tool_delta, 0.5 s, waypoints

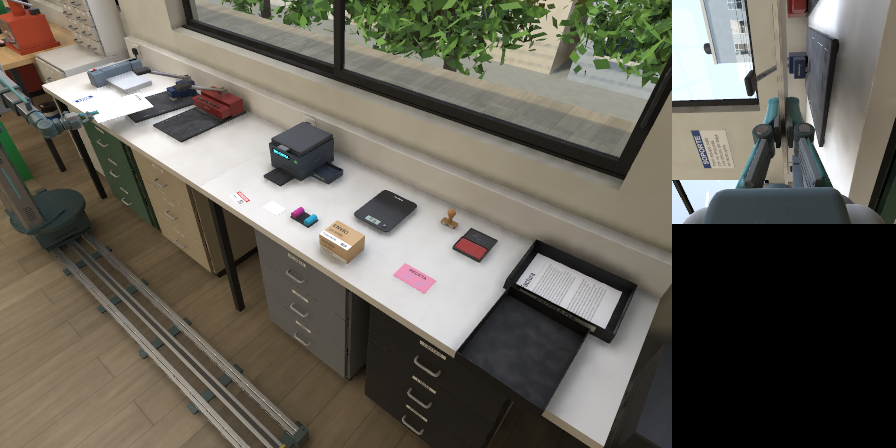R -1225 1008 2015, 79 -3 62, 2 100 2, 3. Base. Camera 1101, 0 66 75, 100 1 0

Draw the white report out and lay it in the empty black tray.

R606431530495482499497 B500500500
